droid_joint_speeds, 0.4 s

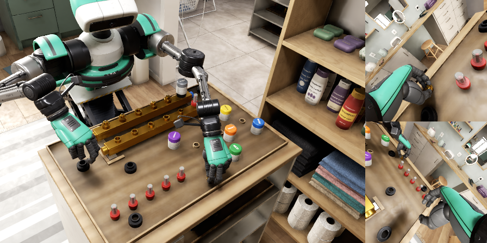R joints 111 67 -66 97 89 -81 11, 581 -299 1022, 0 0 -100, 94 35 0, 28, tips 15 25 124, 24 68 125, 6 68 126, -10 40 66, -21 39 59. L joints 106 9 -80 44 71 -57 18, 774 23 897, 7 -3 -100, -94 33 -8, 7, tips 15 -36 123, 24 -59 125, 6 -59 124, -10 -40 61, -21 -40 55. Torso joints 132. Base. Camera 1216 -487 1707, -57 49 -66, 60 80 6

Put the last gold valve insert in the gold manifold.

[0.00, 0.01, 0.00, 0.01, 0.00, 0.00, 0.00, 0.72, 0.000, 0.000, 0.000, 0.000, 0.000, 0.000, 0.000, 0.000, 0.000, 0.000, 0.000, 0.000, 0.000, 0.000, 0.000, 0.07, 0.12, 0.02, 0.27, -0.03, -0.13, 0.13, 0.99, 0.001, -0.003, 0.000, 0.000, 0.003, 0.000, 0.001, 0.003, 0.000, -0.001, -0.001, -0.006, -0.001, -0.002, -0.006, 0.000, 0.000, 0.000, 0.000]
